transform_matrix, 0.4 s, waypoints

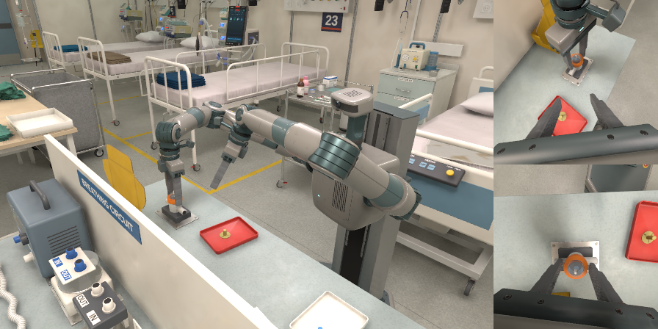R 663 -274 82, 0 0 -100, -3 100 0, 64. L 545 -151 184, 33 -27 -90, -64 -77 0, 70. Base. Camera 996 792 755, -47 -77 -44, -86 52 1
right matrix: -0.999 -0.032 0.003 0.663 -0.032 0.999 0.004 -0.274 -0.003 0.004 -1.000 0.082; gripper: 0.064
left matrix: 0.695 -0.639 0.330 0.545 -0.578 -0.769 -0.271 -0.151 0.427 -0.003 -0.904 0.184; gripper: 0.070
base: 0.000 0.000 0.000

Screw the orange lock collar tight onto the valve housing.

right matrix: -0.877 -0.481 0.000 0.663 -0.481 0.877 -0.002 -0.274 0.001 -0.002 -1.000 0.081
left matrix: 0.695 -0.639 0.330 0.544 -0.578 -0.769 -0.271 -0.151 0.428 -0.003 -0.904 0.184
